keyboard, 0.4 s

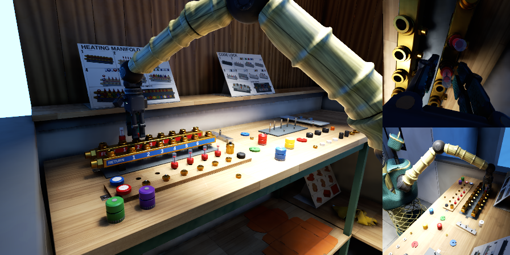R -218 235 855, 1 100 0, -57 0 82, 40. Base. Camera 1218, 0 25 97, 100 0 0

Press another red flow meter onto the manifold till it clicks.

> x40
